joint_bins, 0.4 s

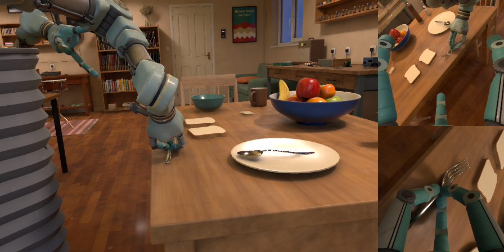R joints 85 -19 133 121 101 119 44, 463 -233 18, 56 42 -71, 80 -48 35, 2, tips 0 -10 147, 5 3 146, -9 6 147. L joints 42 35 -29 131 -120 81 -119, 420 24 278, 20 -89 -42, -97 -23 3, 142, tips 0 82 147, 71 -41 147, -71 -41 147. Torso joints 340. Camera -93 -754 247, 76 61 -23, 62 -78 -5

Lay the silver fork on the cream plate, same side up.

132 128 127 131 125 129 128 1 128 128 128 128 128 128 128 127 129 128 128 128 128 128 128 128 255 128 128 128 128 128 128 128 128 128 128
